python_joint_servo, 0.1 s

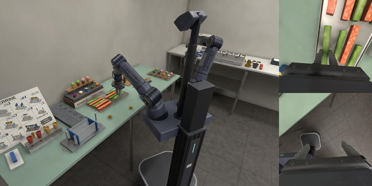R joints 7 5 -11 88 -18 81 -16, 386 -406 315, 0 0 -100, 0 -100 0, 110. L joints 16 49 13 83 -38 53 141, 545 270 46, 0 0 -100, 83 56 0, 20. Torso joints 580. Base. Camera -797 742 888, 77 -40 -50, -44 -90 3
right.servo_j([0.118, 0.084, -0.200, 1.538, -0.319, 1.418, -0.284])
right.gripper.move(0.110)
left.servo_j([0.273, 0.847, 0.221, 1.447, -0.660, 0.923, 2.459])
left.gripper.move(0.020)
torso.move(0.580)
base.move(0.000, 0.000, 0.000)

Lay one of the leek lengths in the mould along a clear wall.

right.servo_j([0.117, 0.082, -0.200, 1.538, -0.319, 1.418, -0.283])
left.servo_j([0.292, 0.744, 0.235, 1.491, -0.627, 0.967, 2.414])
left.gripper.move(0.000)
